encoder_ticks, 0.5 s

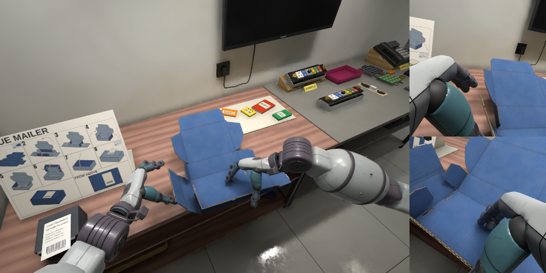R joints 45 33 -39 119 36 -72 47, 592 -19 34, -17 37 -91, 97 20 -10, 114, tips 27 -11 153, 30 124 155, 7 122 153. L joints 54 69 -53 112 52 -11 62, 684 232 127, 20 -71 -68, -96 -3 -26, 119, tips 22 12 152, 30 -127 154, 6 -128 155. Torso joints 465. Base. Camera 276 251 697, 67 -28 -69, -42 -91 -4
2557,2427,1605,3399,2459,1231,2587,114,27,-11,153,30,124,155,7,122,153,2665,2833,1446,3327,2635,1922,2753,119,22,12,152,30,-127,154,6,-128,155,465,0,0,2048

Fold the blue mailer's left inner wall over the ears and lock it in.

2556,2425,1602,3378,2485,1238,2571,111,22,-7,153,30,123,155,6,123,154,2822,2732,1380,3204,2931,1683,2664,117,24,8,153,30,-128,155,6,-127,154,464,0,0,2048
